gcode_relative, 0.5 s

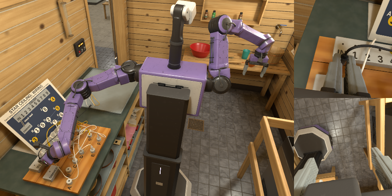R 349 -472 360, 0 0 -100, 0 -100 0, 94. L -410 578 134, 0 73 -68, 100 0 -1, 11. Base. Camera -877 -84 1023, 76 19 -62, 24 -97 1

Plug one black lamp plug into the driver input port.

T2 G91 G1 X0.2 Y41.2 Z-3.1 A0.0 B0.0 C0.0 S0.0
